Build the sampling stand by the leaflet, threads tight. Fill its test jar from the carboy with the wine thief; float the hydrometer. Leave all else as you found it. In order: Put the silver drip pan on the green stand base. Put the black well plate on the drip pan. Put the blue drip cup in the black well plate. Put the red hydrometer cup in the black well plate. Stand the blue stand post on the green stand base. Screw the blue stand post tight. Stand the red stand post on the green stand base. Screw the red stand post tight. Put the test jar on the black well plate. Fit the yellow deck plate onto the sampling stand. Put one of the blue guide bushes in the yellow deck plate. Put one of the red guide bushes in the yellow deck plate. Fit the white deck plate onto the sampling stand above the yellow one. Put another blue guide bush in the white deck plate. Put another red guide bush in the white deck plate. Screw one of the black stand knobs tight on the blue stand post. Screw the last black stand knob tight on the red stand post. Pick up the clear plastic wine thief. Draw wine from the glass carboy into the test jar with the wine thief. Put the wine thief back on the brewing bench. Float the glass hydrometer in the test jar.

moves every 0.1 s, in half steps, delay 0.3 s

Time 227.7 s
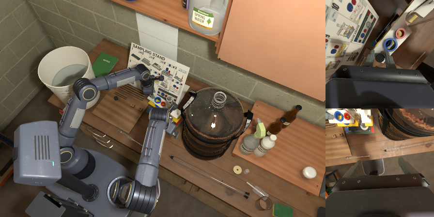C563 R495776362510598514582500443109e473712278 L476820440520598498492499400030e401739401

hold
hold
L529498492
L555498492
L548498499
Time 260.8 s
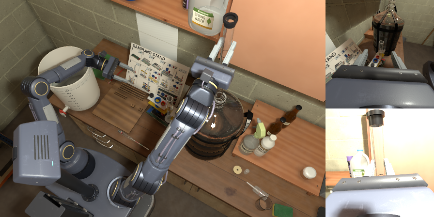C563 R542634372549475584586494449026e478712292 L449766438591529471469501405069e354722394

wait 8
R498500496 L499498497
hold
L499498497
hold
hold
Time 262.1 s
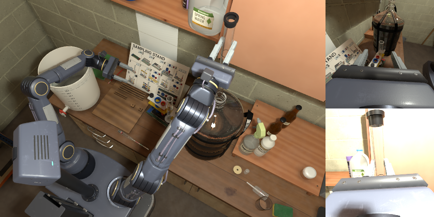C563 R542634372549475584586494449026e478712293 L449766438591529471469501405069e354722394

R503502507
R509508515
R515518521499502502500
R519524522497502505500
R522528518494502506500
R522532518493502507500
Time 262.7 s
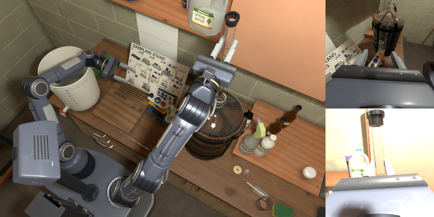C563 R544636375549475584585494448026e479712294 L449766438591529471469501405069e354722394

R521536516496500507500
R519540515496500507500
R512546507
R505550503
R500556500498502499500
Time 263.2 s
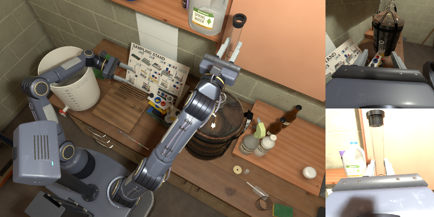C563 R551645380551483584585497448026e480713296 L449766438591529471469501405069e354722394

R500564500497504501500
R503570499499504502500
R504574500502506501500
R505582503500508500500
R505590503499508502500
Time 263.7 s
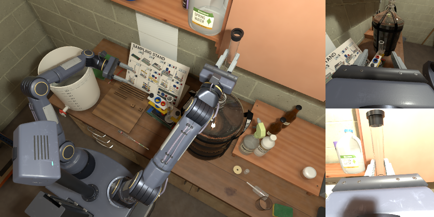C563 R552661382553484583584497446026e477712285 L449766438591529471469501405069e354722394

R506592502499508502500
R504590500500508500500
R505590503500508500500
R506590502502508501500
R506592502501508503500
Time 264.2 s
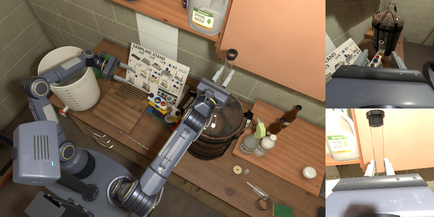C563 R554685383559484579580498440026e472712277 L449766438591529471469501405069e354722394

R506590502499508502500
R508594503499508502500
R508588503500508500500
R505576503500506500500
R502554501500504500500
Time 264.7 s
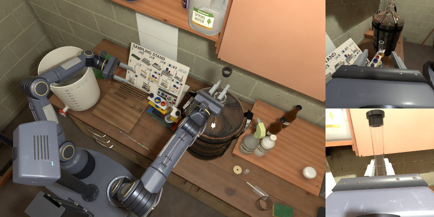C563 R556710384565484574575499434027e472712277 L449766438591529471469501405069e354722394

R501530498
R499508497
hold
hold
hold
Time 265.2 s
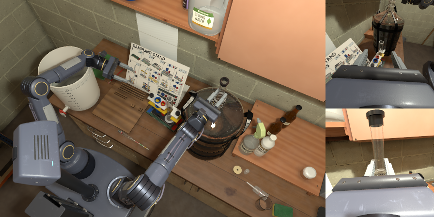C563 R557726385568483571572499431027e475712281 L449766438591529471469501405069e354722394

hold
R498498499
hold
R498498499
hold
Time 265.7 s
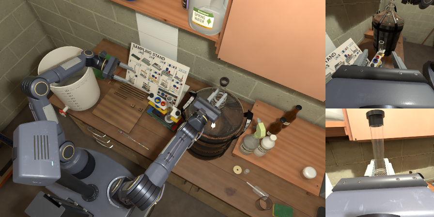C563 R557726385568484572572499431027e475712281 L449766438591529471469501405069e354722394

hold
hold
hold
hold
hold
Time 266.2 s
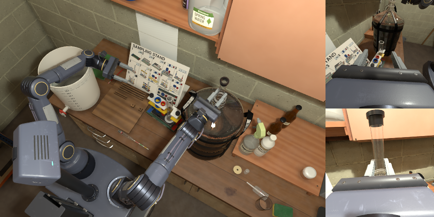C563 R557726385568484572572499431027e475712281 L449766438591529471469501405069e354722394

hold
hold
hold
hold
hold
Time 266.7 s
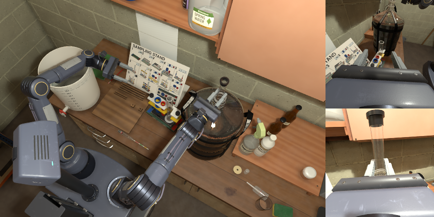C563 R557726385568484572572499431027e475712281 L449766438591529471469501405069e354722394

hold
hold
hold
hold
hold
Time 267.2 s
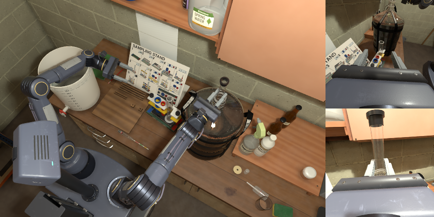C563 R557726385568484572572499431027e475712281 L449766438591529471469501405069e354722394

hold
hold
hold
hold
hold
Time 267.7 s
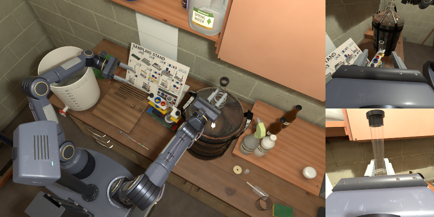C563 R557726385568484572572499431027e475712281 L449766438591529471469501405069e354722394

hold
hold
hold
hold
hold
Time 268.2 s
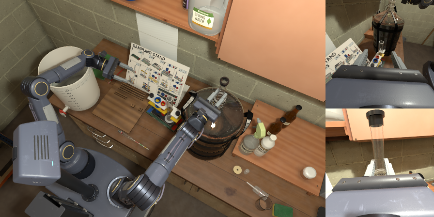C563 R557726385568484572572499431027e475712281 L449766438591529471469501405069e354722394

hold
hold
hold
hold
hold
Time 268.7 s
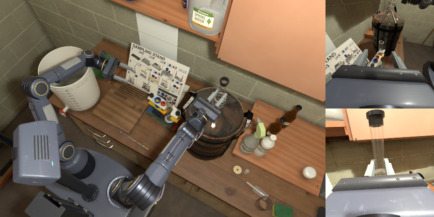C563 R557726385568484572572499431027e475712281 L449766438591529471469501405069e354722394

hold
hold
hold
hold
R497472498
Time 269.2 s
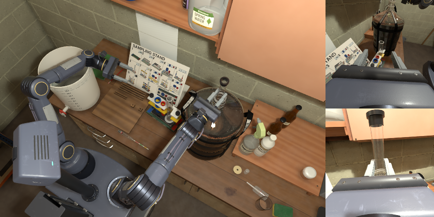C563 R557726385568484572572499431027e475712281 L449766438591529471469501405069e354722394

R496442495500498500500
R493418493500494500500
R490406494501492498500
R490400494501492498500
R490400494501492498500
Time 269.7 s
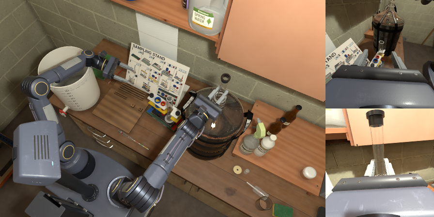C563 R557718385567485572573499432027e474712280 L449766438591529471469501405069e354722394

R488400493501490498500
R488398493501490498500
R490400494501492498500
R489400495501494498500
R489402495501494498500
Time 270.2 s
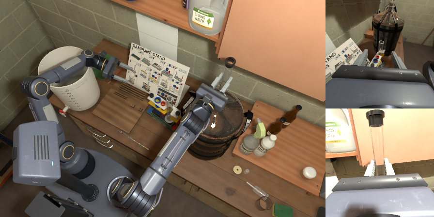C563 R555689383560485579579498439027e472712276 L449766438591529471469501405069e354722394

R490406494504494498500
R490410494504494498500e525504532
R492416495501494498500
R498426492
R492432497504498498500
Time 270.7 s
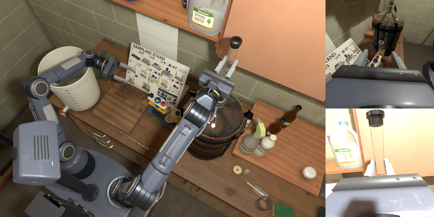C563 R553666382555485582583498444027e475712281 L449766438591529471469501405069e354722394

R488436493505498496500
R486442489505498496500
R481450481506498494500
R476454478507498493500
R473460476507498493500
